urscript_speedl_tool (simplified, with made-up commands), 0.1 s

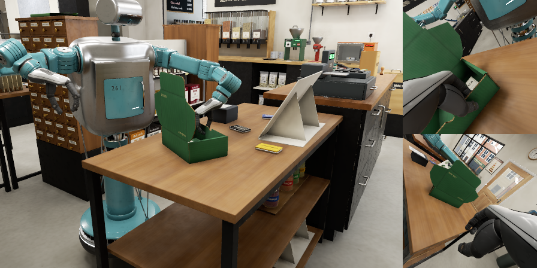R -424 221 975, 21 98 -1, 98 -21 -3, 33, tips 15 23 125, 21 71 126, 4 71 125. L 12 372 1235, 0 100 0, 94 0 33, 0, tips 16 -39 124, 21 -53 126, 4 -51 126. Base. Camera 425, 0 30 95, 100 0 0

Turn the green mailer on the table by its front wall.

right: speedl(in_tool([0.000, 0.000, 0.000, 0.00, 0.00, 0.00]), a=5)
right: rq_move(168)
right: set_thumb([0.000, 0.000, 0.000])
right: set_index([0.000, 0.000, 0.000])
right: set_middle([0.000, 0.000, 0.000])
left: speedl(in_tool([0.000, 0.000, 0.000, 0.00, 0.00, 0.00]), a=5)
left: rq_move(255)
left: set_thumb([-0.004, 0.010, -0.003])
left: set_index([-0.001, -0.018, -0.002])
left: set_middle([-0.004, -0.013, -0.004])
set_base([0.000, 0.000, 0.00])
